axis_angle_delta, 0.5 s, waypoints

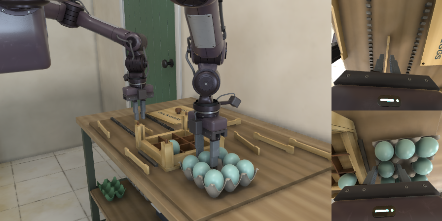R 457 -248 64, 0 0 -100, -4 -100 0, 52. L 486 199 65, 0 0 -100, 100 -6 0, 16. Base. Camera -20 -838 416, 50 82 -28, 85 -52 -3

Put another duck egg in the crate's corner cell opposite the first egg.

right position: 0.0 0.2 0.1; rotation: -0.97 -0.05 0.22 0.4; gripper: 3.5
